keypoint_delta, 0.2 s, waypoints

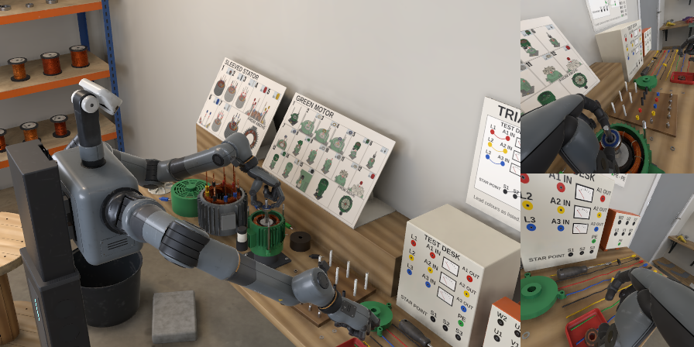R 254 1182 1308, 11 94 32, 94 0 -34, 21, tips 17 20 108, 26 72 109, 6 43 75, -13 40 67. L 25 1094 1772, -2 94 -35, -100 0 3, 14, tips 17 -25 108, 26 -66 110, 6 -45 63, -14 -43 56. Base. Camera 1292, 0 48 88, 100 0 0

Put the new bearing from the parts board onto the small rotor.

R500500500495500502504500499t500499500i500500500m500500500r500500500 L500515500514500499486500500t503489495i499513494m500500500r500500500 B500500500
